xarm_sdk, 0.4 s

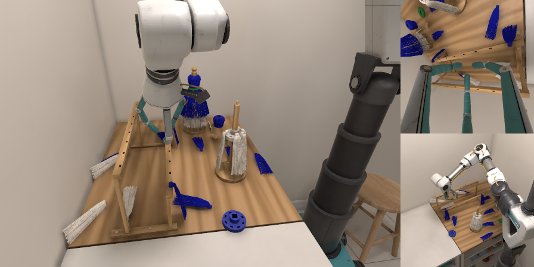R 173 -625 231, -47 -14 -87, 70 -66 -27, 27, tips 0 -21 200, 17 10 200, -17 10 199. Base. Camera 683 -514 518, -87 -3 -49, -4 100 1
arm.set_servo_cartesian([173.1, -625.4, 231.5, -162.5, 23.7, 54.1])
arm.set_gripper_position(132)
arm.move_thumb(0.0, -20.5, 199.8)
arm.move_index(17.2, 9.7, 199.5)
arm.move_middle(-17.1, 9.8, 199.2)
base.move(0.0, 0.0, 0.0)

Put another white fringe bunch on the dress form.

arm.set_servo_cartesian([199.0, -729.3, 243.4, -170.5, 8.0, 85.6])
arm.set_gripper_position(131)
arm.move_index(16.6, 9.3, 199.6)
arm.move_middle(-17.4, 9.3, 199.3)
base.move(-0.2, -0.1, 0.0)
